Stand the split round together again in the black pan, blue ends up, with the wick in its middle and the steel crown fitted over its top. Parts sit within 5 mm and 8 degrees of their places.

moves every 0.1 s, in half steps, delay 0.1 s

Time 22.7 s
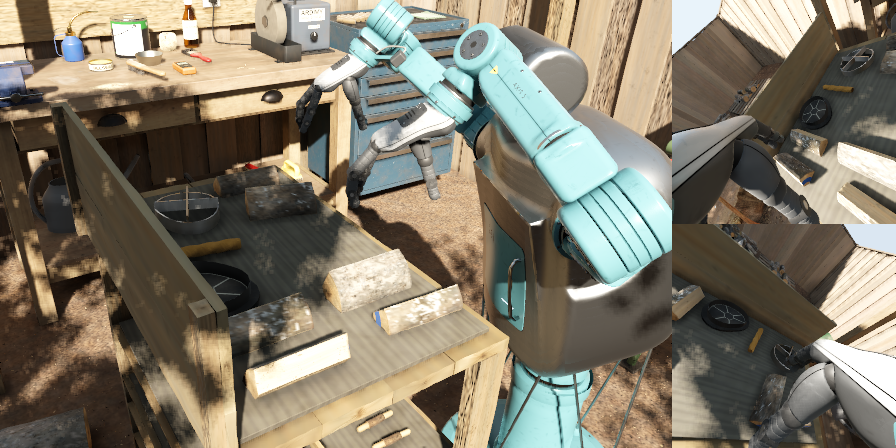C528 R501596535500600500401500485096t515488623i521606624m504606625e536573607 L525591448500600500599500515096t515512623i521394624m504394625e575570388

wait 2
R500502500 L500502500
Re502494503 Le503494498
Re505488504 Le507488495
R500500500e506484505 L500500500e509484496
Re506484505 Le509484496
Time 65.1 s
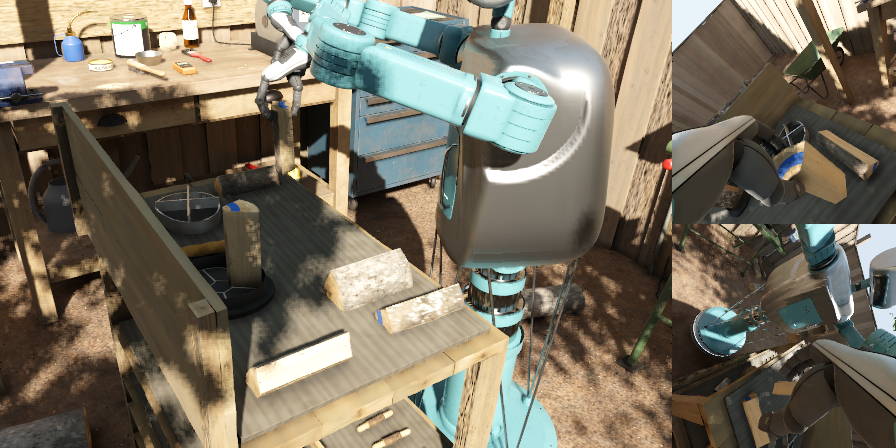C528 R470594626473591469578502438061t515509625i521584625m504585626e528567656 L473601567501600500592499538038t515481624i521429626m504427626e505555504

hold
hold
L494484477500516500500e498476465
L489470456500530500500t501480496i499512497m501508497e498462431
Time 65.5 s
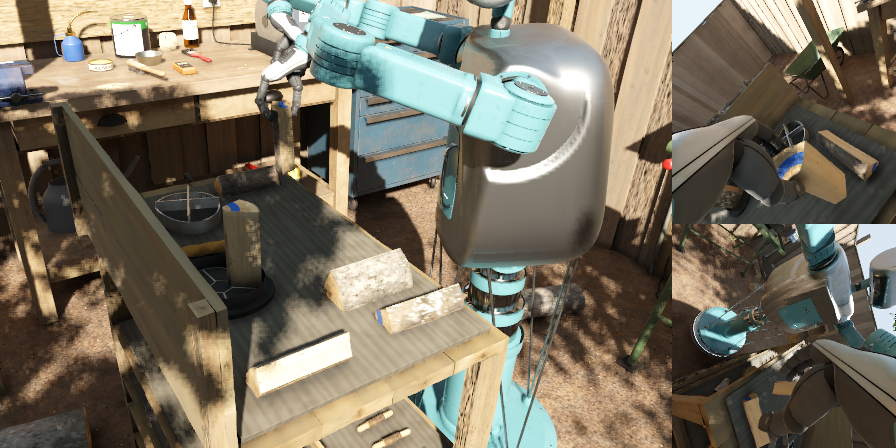C528 R470594627473591469579502438061t515509625i521584625m504585626e528567656 L473601567501600500593499537038t515481624i521429626m504427626e505555504

L485462440501538502500t501479495e497466409
L485462440501540502500t501477495i499515496m501510497
L485460440498540501500i499514496
L486460441498540501500
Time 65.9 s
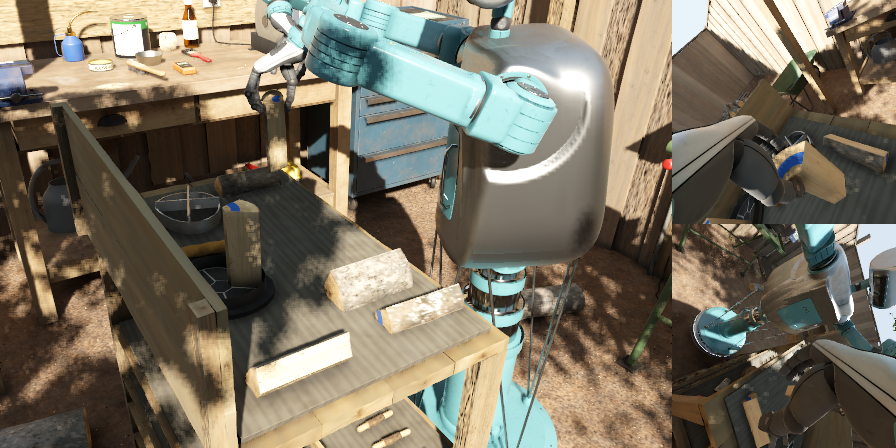C528 R470594626473591469579502438061t515509625i521584625m504585626e528567656 L469593555499600500599500511037t515481624i521429625m504428625e504549487

L486460441500540500500
L483460441501540502500
L482462439501540502500
L484464438500540500500
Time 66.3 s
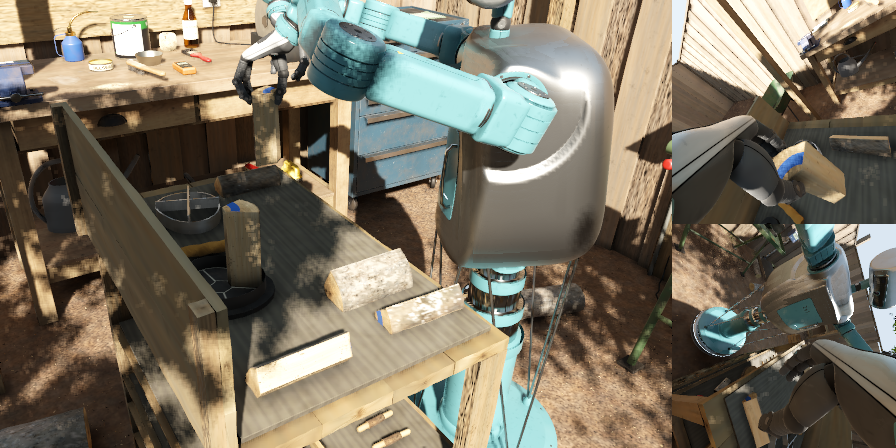C528 R470594626473591469579502438061t515509625i521584625m504585626e528567656 L466585543498600500598502482037t515481625i521430625m504428625e506549469

L484468438500540500500
L483472437501542502500
L483480434501542502500
L483486431500540500500
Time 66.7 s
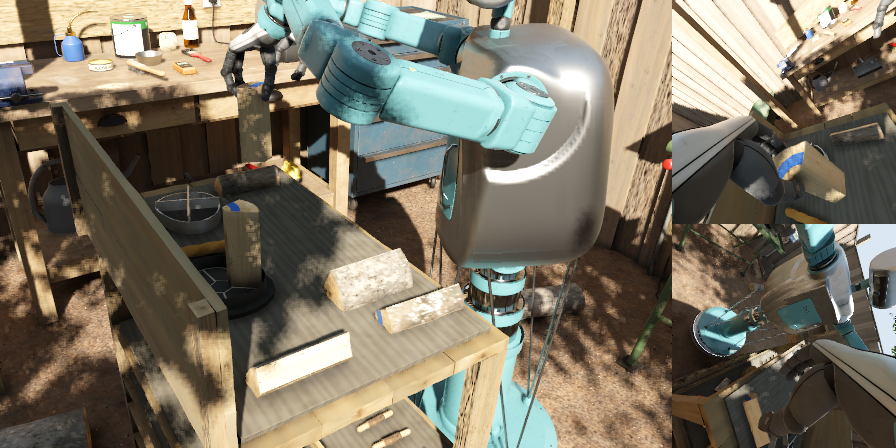C528 R470594627473591469579502438061t515509625i521584625m504585626e528567656 L462579530498600502589503454037t515481625i521430625m504428625e510553454

L482496429498540501500
L482504432501540502500
L481518435501542502500
L483526437500542500500
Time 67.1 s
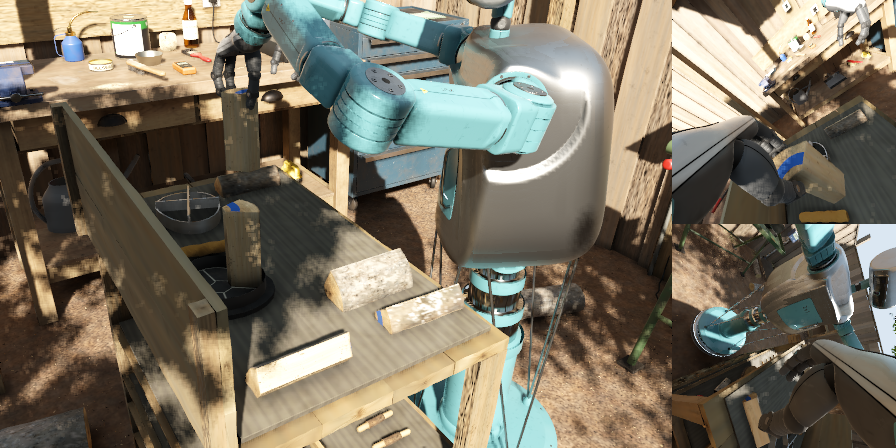C528 R470594627473591469579502438061t515509625i521584625m504585626e528567656 L459579516498600503572504431037t515481625i521430625m504428625e514559444

L484536438498540501500
L484540443500540500500
L487544446500540500500
L486546449501542502500
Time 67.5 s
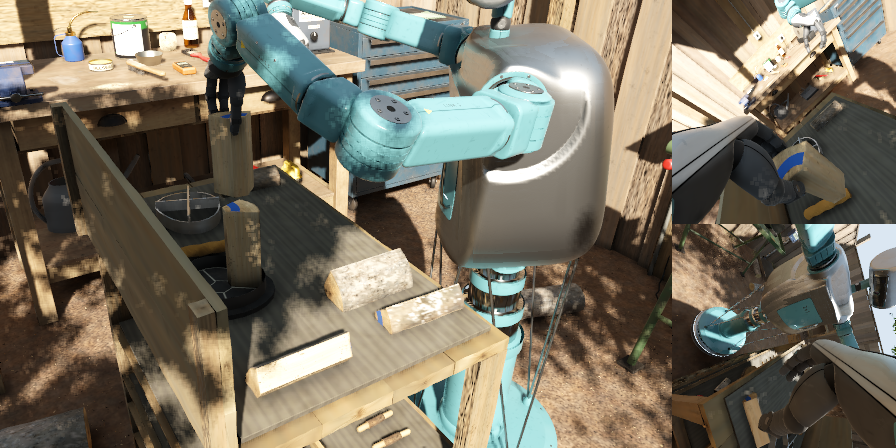C528 R470594626473591469579502438061t515509625i521584625m504585626e528567656 L455586503499600504549504413037t515481625i521430625m504428625e517566439

L486548449501542502500
L485546447500540500500
L485546447500540500500
L485548447500536500500e487508516
